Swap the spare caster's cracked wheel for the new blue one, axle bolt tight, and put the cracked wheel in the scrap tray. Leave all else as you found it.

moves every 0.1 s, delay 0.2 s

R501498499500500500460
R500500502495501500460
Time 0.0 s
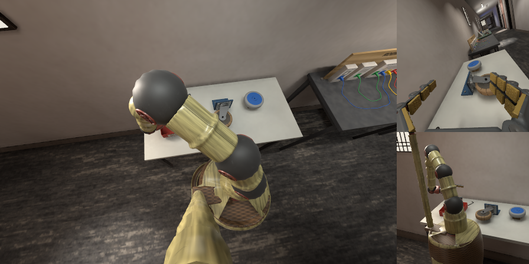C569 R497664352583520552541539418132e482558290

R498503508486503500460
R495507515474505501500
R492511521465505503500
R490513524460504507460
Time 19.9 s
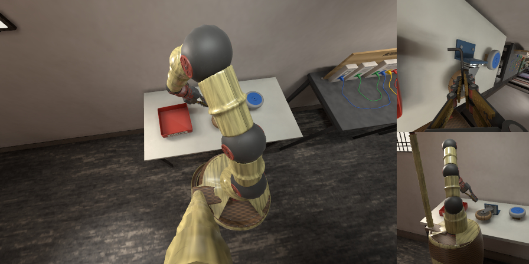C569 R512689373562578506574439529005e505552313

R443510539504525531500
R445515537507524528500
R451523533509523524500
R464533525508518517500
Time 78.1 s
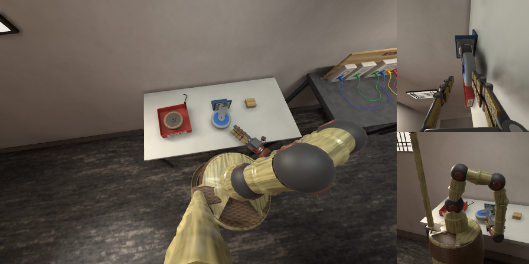C569 R562704334432509573506600493049e606593282

R467464524480517513500
R459477529480520521500
R462487527483519523500
R467495523486518523500
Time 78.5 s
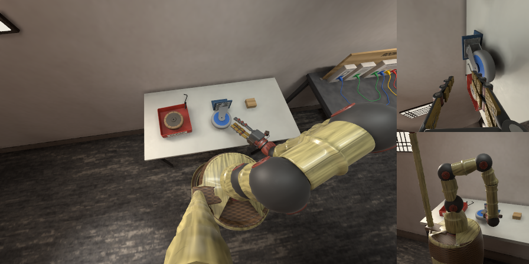C569 R556686339441524577500595470049e587566280

R470498522487517522500
R471498521487516523500
R471498521486516523500
R471498520486516524500
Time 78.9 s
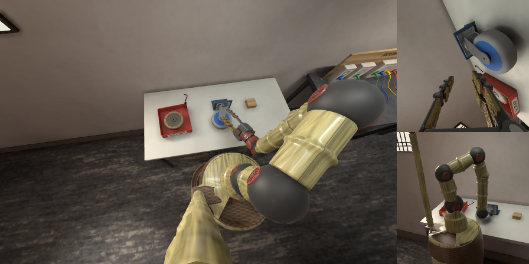C569 R542683349454527585463581454049e573560289

R470498521486516524500
R470498521485516525500
R469498522484516526500
R468498523482517527500
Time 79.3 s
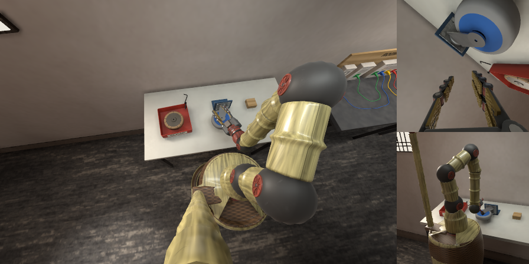C569 R531683358464530588430554453049e556558297

R463499527477520530500
R459498530472522531500
R459498529467520527500
R463498525464517520500
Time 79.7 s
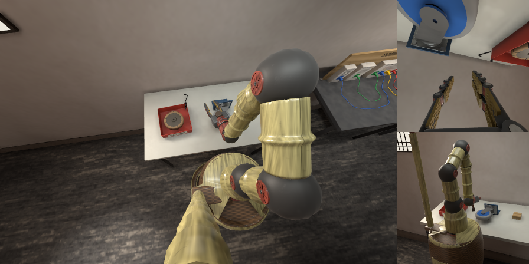C569 R518683368472541587407512465049e539551296

R467497523464514512500
R468498521464514507500
R469499521464515503500
R469499521463517500500
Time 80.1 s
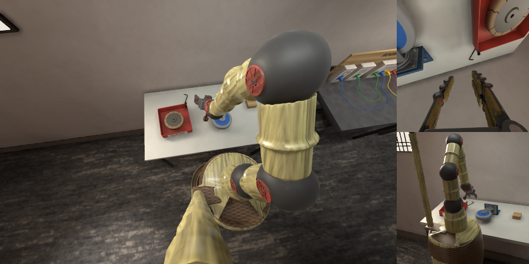C569 R502683380477570567404474494049e534540290

R468500520464519497500
R468503518466519494500
R472514513468517494500
R477525507471513497500
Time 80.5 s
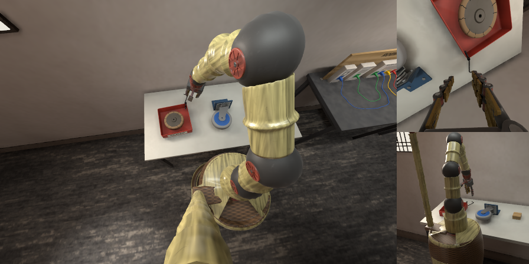C569 R489683389487595529407478530049e526541301

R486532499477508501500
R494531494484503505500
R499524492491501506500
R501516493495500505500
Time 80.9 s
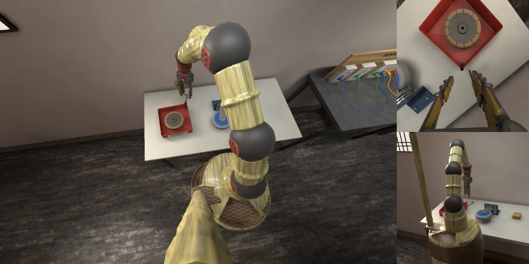C569 R479691392495599491415500552049e517557321

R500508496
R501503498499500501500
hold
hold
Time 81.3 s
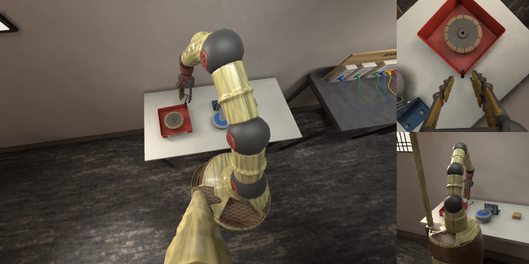C569 R478699390489598481415500552049e516563328

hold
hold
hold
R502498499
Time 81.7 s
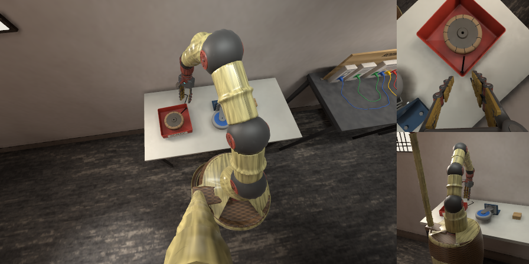C569 R478700390489598481415500553049e516564328

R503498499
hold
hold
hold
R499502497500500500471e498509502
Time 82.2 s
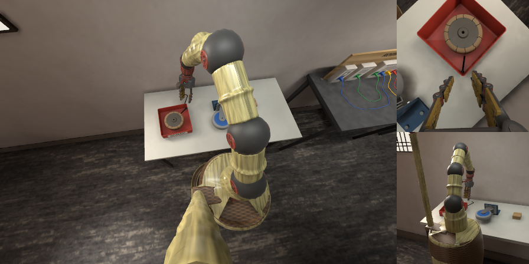C569 R478700390489598481415500553049e517564328

R498506495
R497510492
R496510493
R497513493
R498512495
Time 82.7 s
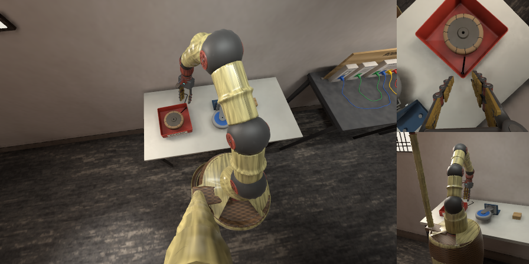C569 R477700389489598481415501553049e516564328

R499508497
R500504498
hold
hold
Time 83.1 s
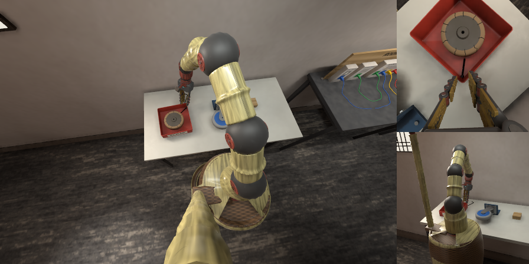C569 R476706387489598481415501553026e514566329

hold
R501498499500500500480
hold
hold
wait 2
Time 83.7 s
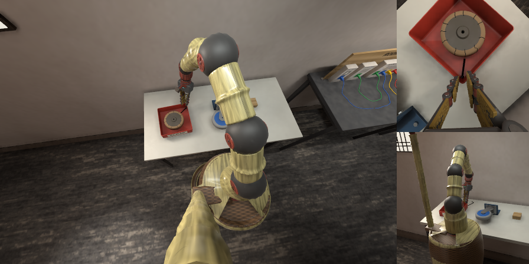C569 R476707387489598481415501553020e514566329

hold
hold
hold
hold
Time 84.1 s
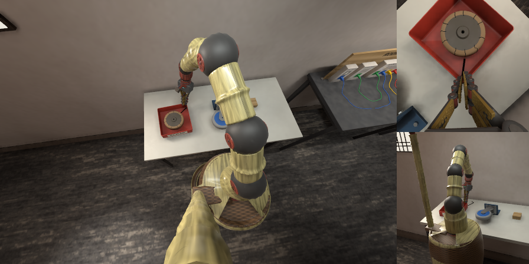C569 R476706387489598481415501553000e514566329

hold
R500495497501500500515
R498491495502501500500
R494490490505504498500
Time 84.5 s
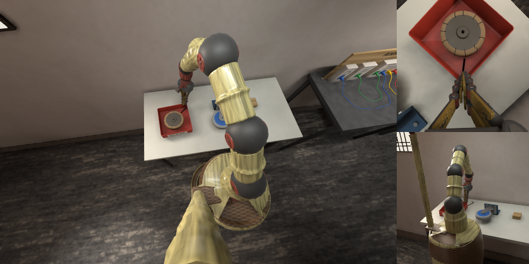C569 R476706387489598481415501553000e514566329

R490493485507507495500
R488497482509509493500
R488499483510509493500
R491500487509507494500
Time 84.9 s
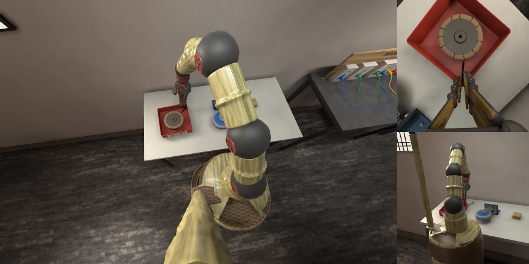C569 R473704383492599489419500558009e512562324

R494499490506505496500
hold
R500498498
hold
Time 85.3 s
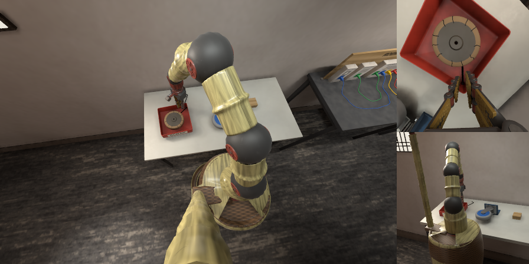C569 R470704378499600500424500565015e508558317

hold
hold
R501502498
R501506498501501499500
R501511499
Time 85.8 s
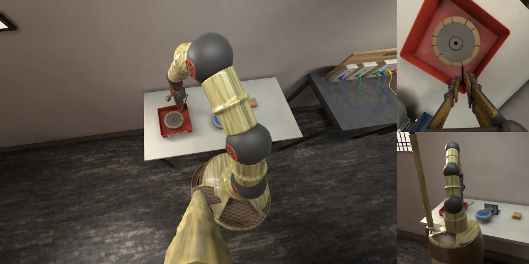C569 R469704378499600500424500565015e508558317

R500512499
R501514499
R501513499
R501513499
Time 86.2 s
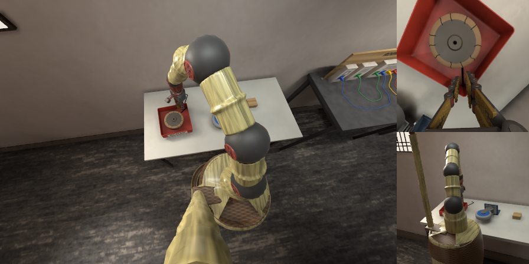C569 R469709378500600500425500566015e506561318

R501513499
R502510498
R501506499
R501502499
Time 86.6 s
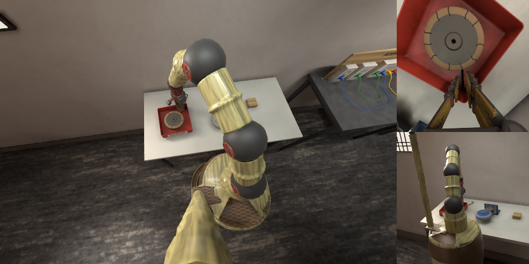C569 R469715378500600500425500566015e505564320

hold
hold
hold
R501499499
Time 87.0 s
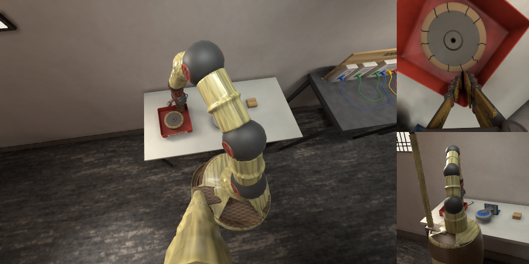C569 R469717378500600501425500566015e504566321

R501501500
R501503500
R501504499499500500500
R501504499
R501504500500499501500
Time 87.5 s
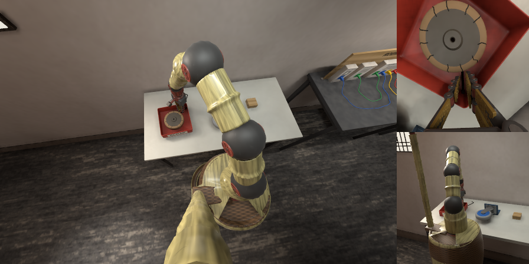C569 R469718378500600500425500566015e504566322

R503502500500496501500
R505500499500492500500
R506499500500490500500
R507499500500490500500
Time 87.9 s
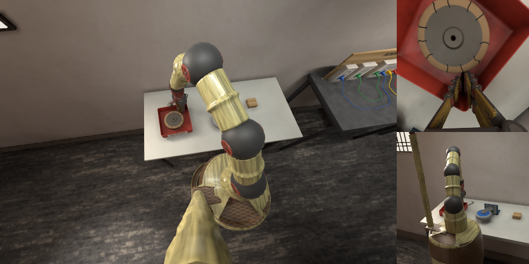C569 R470720378500600499423500563015e504568323

R507498501500490500500
R507498501500489500500
R505500500500491500500
R503502499
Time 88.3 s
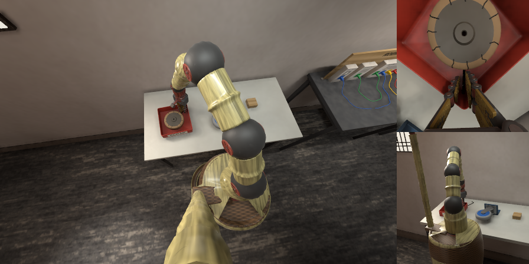C569 R472721379500600499414500552015e505568324

R501504499
R501498499
hold
hold
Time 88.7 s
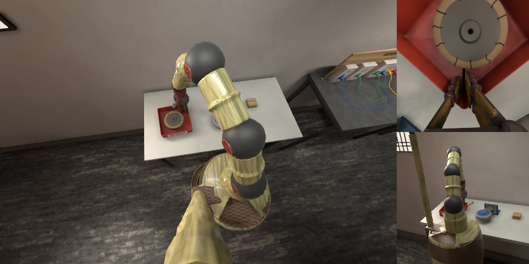C569 R473721379500600500411500546014e505568324

hold
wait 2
R501499499501499500485
hold
R501500499
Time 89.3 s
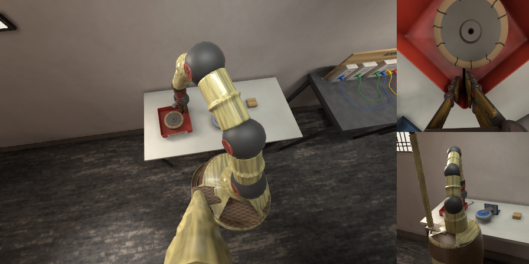C569 R473721379500600499411501546015e505568324

hold
hold
R501500499500500500500
hold
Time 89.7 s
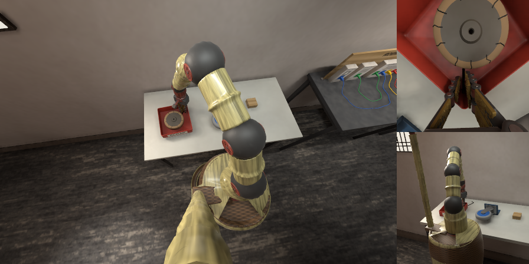C569 R473721379500600500411500546011e505568324

hold
hold
hold
hold
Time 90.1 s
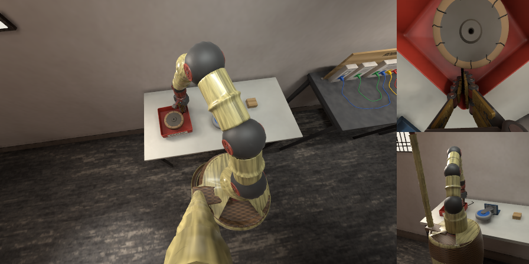C569 R473722379500600500411500546005e505568324

R501495498
R501490498
R500479498
R500468498
R500458498
R501452498
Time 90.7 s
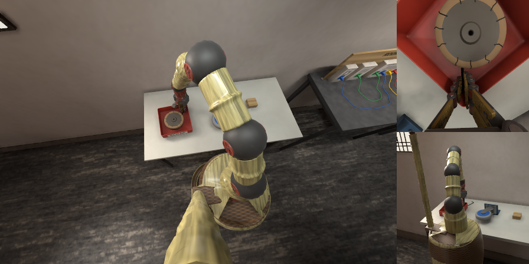C569 R473718378500600500411500546005e506566322

R503443498501500501500
R507438497505499503500
R517447495515498508500
R526463491523497512500
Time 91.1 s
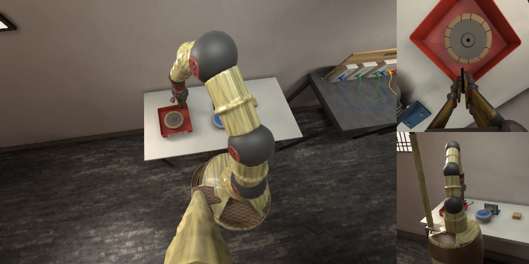C569 R473700378499600501411499546005e511555314

R527479490523497512500
R521487493518498508500e519485476
R514494496514498505500e511493486
R513496498513499505500e509496487
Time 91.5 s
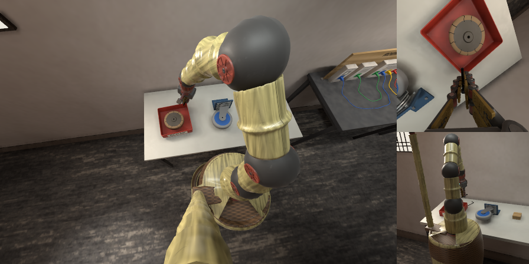C569 R480684376485595526411475539005e524540296

R516496496514499505500e511498486
R517493493515499505500
R518493493516498506500
R519494494517499506500
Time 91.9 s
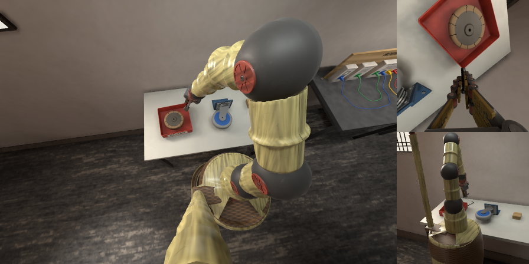C569 R486682375478587544413462532005e529537289

R519495495518499505500
R524494493523499504500
R531492491530498503500
R539490487533494499500
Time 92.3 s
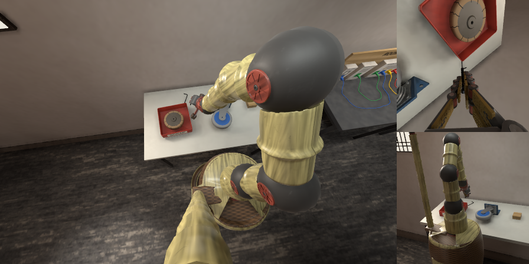C569 R493680373471573562416449519005e533537285

R543489486532490494500
R543489486530487491500
R540490486525486490500
R537491487521486490500
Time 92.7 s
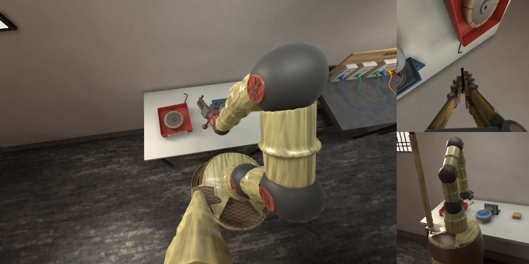C569 R506677369464542583415448490005e537546290

R535491488519486490500
R535492487518485490500
R535493487517485491500
R535493487516485492500
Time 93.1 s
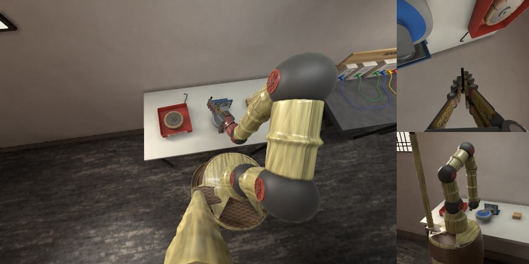C569 R521673363452521585414468460005e553555297

R535493487515485492500
R535501488513486493500
R533512488512486494500
R524519491508490497500
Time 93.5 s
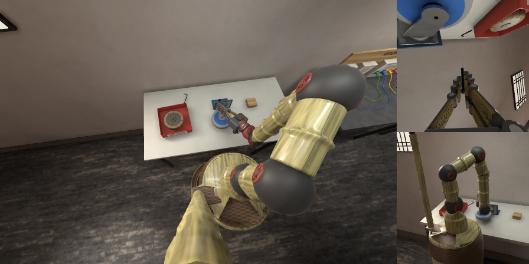C569 R534671358437509577423488438005e572561296

R512518496
R502511499
hold
R498500499500500499500
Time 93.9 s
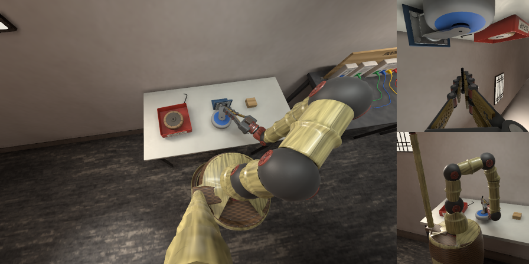C569 R543676355427503568432500427005e585570298

hold
hold
hold
hold
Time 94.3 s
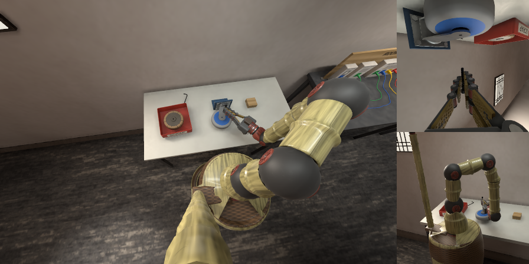C569 R543678355427504568432500427005e586571298

R498499499
hold
hold
hold
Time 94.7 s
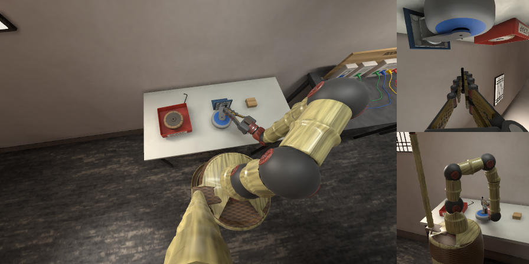C569 R543678355427504568432500427005e586571298

R500505499
R500513499
R500521499
R500525499
R500528498
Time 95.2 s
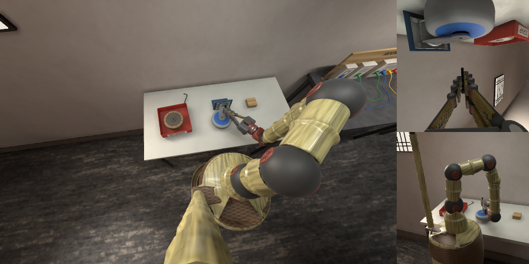C569 R543680355427504568432500427005e587574300

R500527498
R500522498
R499515498
R499507499
